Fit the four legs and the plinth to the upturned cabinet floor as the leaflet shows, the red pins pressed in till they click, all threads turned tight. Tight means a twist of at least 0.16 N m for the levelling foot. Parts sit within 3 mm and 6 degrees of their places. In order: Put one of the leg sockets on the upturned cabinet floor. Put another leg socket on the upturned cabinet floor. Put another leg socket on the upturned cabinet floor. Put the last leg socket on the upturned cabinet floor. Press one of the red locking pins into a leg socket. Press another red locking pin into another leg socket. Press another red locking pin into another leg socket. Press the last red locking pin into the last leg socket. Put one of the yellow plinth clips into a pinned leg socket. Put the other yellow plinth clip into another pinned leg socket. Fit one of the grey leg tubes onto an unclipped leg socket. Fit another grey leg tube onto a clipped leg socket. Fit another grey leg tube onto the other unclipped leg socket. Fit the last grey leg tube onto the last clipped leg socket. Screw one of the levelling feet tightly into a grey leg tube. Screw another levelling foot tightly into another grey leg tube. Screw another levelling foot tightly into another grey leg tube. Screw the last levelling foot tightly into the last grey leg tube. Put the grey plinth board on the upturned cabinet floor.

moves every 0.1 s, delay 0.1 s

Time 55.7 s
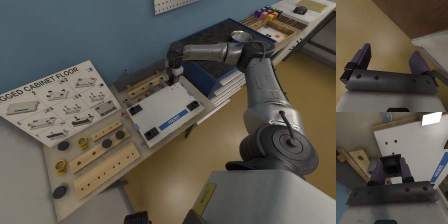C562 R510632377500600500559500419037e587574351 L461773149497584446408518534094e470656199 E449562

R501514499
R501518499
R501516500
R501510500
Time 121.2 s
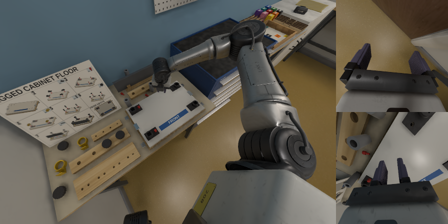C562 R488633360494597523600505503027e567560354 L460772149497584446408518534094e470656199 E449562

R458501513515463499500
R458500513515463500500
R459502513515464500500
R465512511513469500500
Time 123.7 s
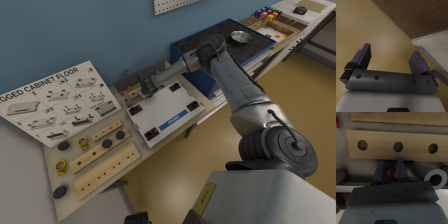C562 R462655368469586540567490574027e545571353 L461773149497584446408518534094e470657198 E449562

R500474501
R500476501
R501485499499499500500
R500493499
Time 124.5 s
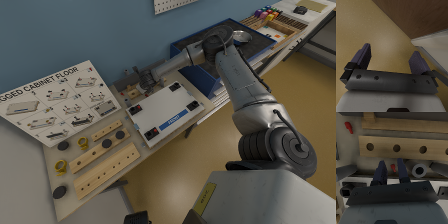C562 R462644368468587539566491574027e548565354 L461773149497584446408518534094e470656199 E449562

R500509500500503500500
R500515501501504500500
R500519501501504500500
R500519501e491509498
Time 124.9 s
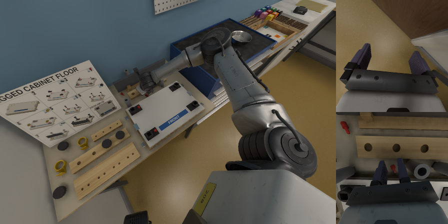C562 R462647368470586540569491572027e547567354 L461773149497584446408518534094e470656199 E449562

R500516500
R500512500
R500509500500501500500
R500504500
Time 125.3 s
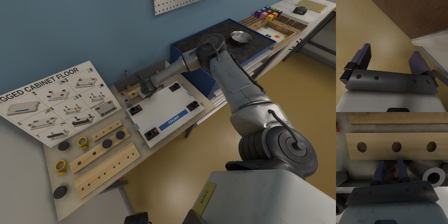C562 R462655368471586541570491570027e545572353 L461773149497584446408519534094e470657198 E449562

R500503500500500500500
hold
hold
R501503499499500500497
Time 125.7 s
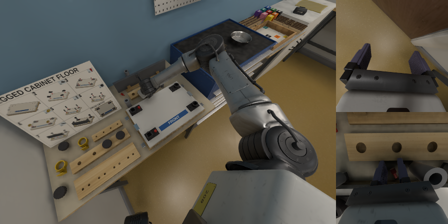C562 R461655368471586542571490570027e544572353 L461773149497584446408518534094e470657198 E449562

R501503499499500501496
hold
hold
R500503500499500500497
hold
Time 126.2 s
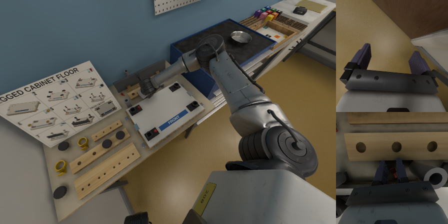C562 R462655368471586542571490570020e544572353 L461773149497584446408518534094e470657198 E449562

R500503499499500500497
hold
R501502499499499501497
hold
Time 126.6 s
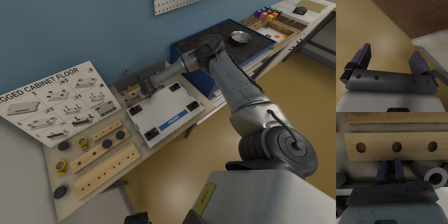C562 R461655368472586542571490570017e544572353 L461773149497584446408518534094e470657198 E449562

hold
R500496500
R501489500
R502476500500499500500
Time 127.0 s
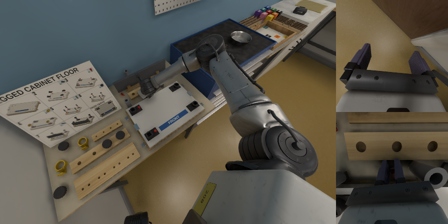C562 R462655368471586541570490570015e544572353 L461773149497584446408518534094e470657198 E449562

R506468498500496500500e516480502
R516470494499487501500e529479503
R528479488497478500500e547490503
R540490482496470500500e562502501 Le500500499
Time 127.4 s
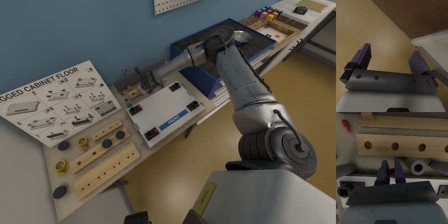C562 R466642366465586536561491579015e558564355 L460773149497584446408518534094e470657199 E449562

R546498479496464500500
R547500478497463501500
R544501479497465501500
R541502481497468500500
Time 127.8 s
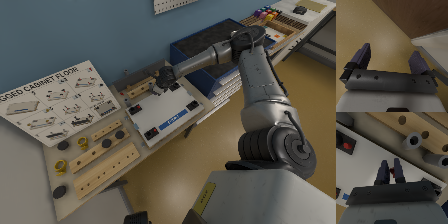C562 R485640357453587511515496599015e583565352 L461773149497584446408519534094e470657199 E449562

R538504483496470500500e541512489
R530507487497477500500e530513491
R518511492498486500500e516509493
R507509496
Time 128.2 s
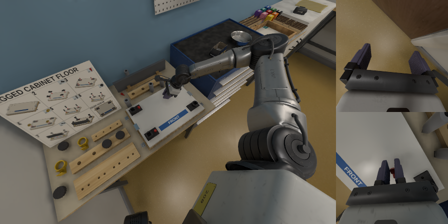C562 R499642351452587491480499598015e595569349 L461773149497584446408519534094e470656199 E449562

R502505500500498500497
R500501501500499500496
R501500500500500500509
hold
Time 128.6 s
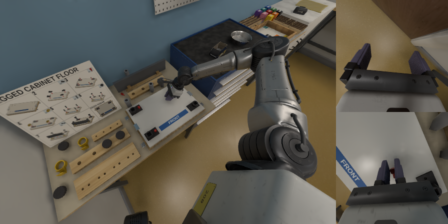C562 R501644351453587487474500597015e596570348 L461773149497584446408518534094e470656199 E449562

hold
R499500500500500500509
hold
hold
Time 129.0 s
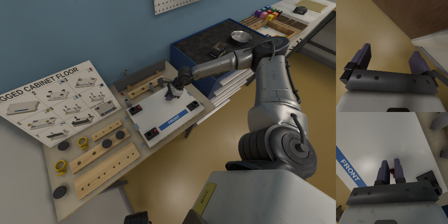C562 R500644351453587488474500597015e596570348 L461773149497584446408518534094e470656199 E449562

hold
R500503500
R500506500500500499500
R499508501
R499507501
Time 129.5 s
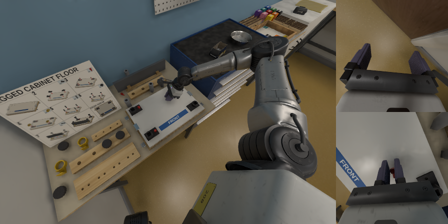C562 R500645351453588488474500597015e596570348 L461773149497584446408518534094e470656199 E449562

R500504500501500500500
hold
R500500500
hold
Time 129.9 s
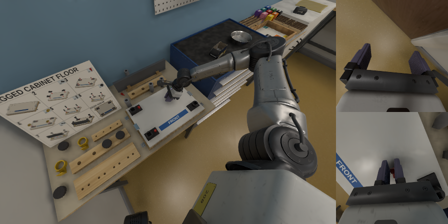C562 R500647351454588488474499597015e595571349 L461773149497584446408518534094e470656199 E449562

R500500500500500500510
R500500500500500500509
hold
hold
hold
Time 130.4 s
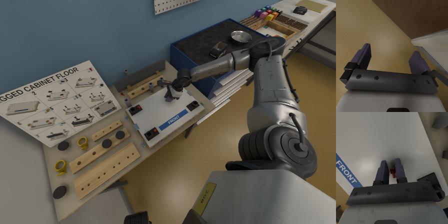C562 R500647351454588488474499597025e595571349 L461773149497584446408518534094e470656199 E449562

hold
hold
hold
R500501500501500497500
R500502500502500494500
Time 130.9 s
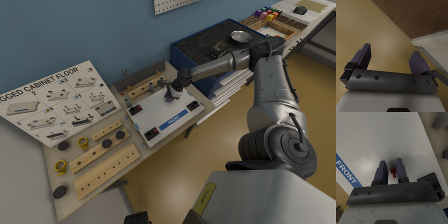C562 R500647351454588488474499597024e595571349 L461773149497584446408518534094e470656199 E449562

R500503500503499489500
R501503500504498485500
R501504500504498483500
R501504500505499482500
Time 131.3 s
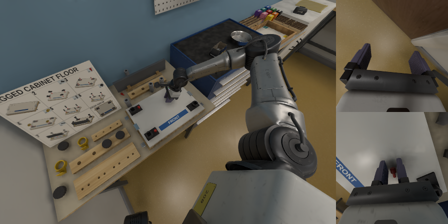C562 R500648351467594492473499596024e589569351 L461773149497584446408518534094e470656199 E449562

R501504501505498482500
R501503500505498483500
R501502500503499487500
R501501500502499492500
